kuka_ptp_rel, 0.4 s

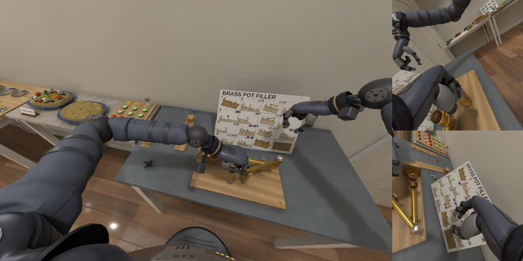R joints 62 64 -47 101 90 -73 -15, 541 -300 242, 0 0 -100, 70 71 0, 22, tips 15 29 124, 23 66 126, 7 65 125, -10 40 66, -22 39 60. L joints 73 28 -92 114 85 -31 -9, 366 -109 144, -9 -33 -94, -2 94 -33, 0, tips 21 -44 80, 15 -59 127, 6 -44 74, -10 -40 66, -22 -39 60. Torso joints 759. Base. Camera 130 13 610, 67 11 -74, 16 -99 0

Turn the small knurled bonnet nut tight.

R: PTP_REL {A1 -0.17, A2 -0.13, A3 -0.05, A4 -0.65, A5 0.12, A6 0.14, A7 -0.58}
L: PTP_REL {A1 0.90, A2 2.64, A3 -0.10, A4 4.85, A5 -2.69, A6 -0.37, A7 4.17}
L: SET_index({index_x 0.7, index_y 2.1, index_z 0.0})
